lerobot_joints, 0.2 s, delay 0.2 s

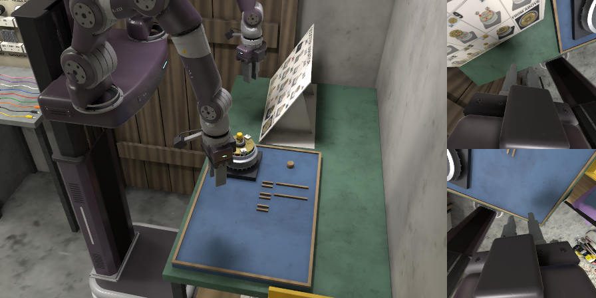R joints 11 23 34 104 0 19 -46, 389 -253 1055, 0 0 -100, 58 -82 0, 28. L joints 10 22 35 104 0 20 -45, 387 247 1053, -1 0 -100, -57 -82 1, 22. Torso joints 894. Base. Camera 601 -1057 1849, -18 74 -65, 98 22 -2
{"right_j1.pos": 11.0, "right_j2.pos": 22.6, "right_j3.pos": 33.9, "right_j4.pos": 104.5, "right_j5.pos": 0.1, "right_j6.pos": 19.1, "right_j7.pos": -46.4, "right_grip.pos": 30, "left_j1.pos": 10.1, "left_j2.pos": 21.8, "left_j3.pos": 35.4, "left_j4.pos": 103.6, "left_j5.pos": -0.2, "left_j6.pos": 19.5, "left_j7.pos": -44.7, "left_grip.pos": 23, "t1.pos": 894.5, "forward.pos": 0.0, "left.pos": 0.0, "turn_left.pos": 0.0}

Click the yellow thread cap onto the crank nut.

{"done": true}
